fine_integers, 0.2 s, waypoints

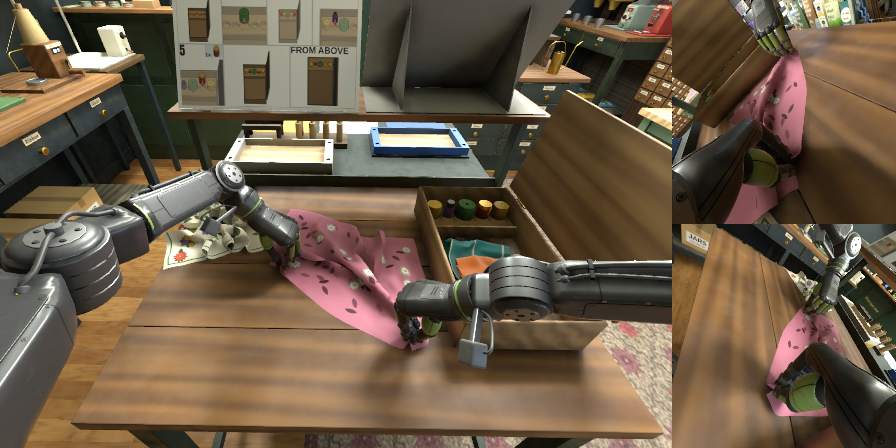R 399 -123 36, 1 0 -100, 58 81 1, 0, tips 16 39 125, 20 51 126, 3 46 125, -13 47 121, -27 49 109. L 589 127 16, 1 -1 -100, 18 98 -1, 1, tips 15 -36 126, 21 -53 126, 4 -51 126, -13 -47 121, -28 -51 110. Base. Head 0 40. Camera 108 13 537, 76 -1 -65, 0 -100 1
39916,-12259,3649,9535,29864,52,0,1640,3895,12463,1959,5093,12568,330,4611,12487,-1259,4653,12113,-2718,4872,10876,58887,12721,1591,2856,31128,-106,65,1450,-3644,12571,2123,-5313,12597,382,-5106,12606,-1269,-4749,12129,-2756,-5094,10961,0,0,0,-6,6994

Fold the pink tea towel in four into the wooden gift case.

39970,-12301,3617,9554,29865,59,0,1850,6947,11008,1930,3360,11793,465,3971,12136,-1263,4666,12120,-2799,4956,10871,58816,12621,1211,2899,31154,-94,26,1650,-5844,11771,2023,-4113,12197,482,-4706,12306,-1263,-4793,12114,-2710,-4871,10946,-6,-4,-3,-7,7001
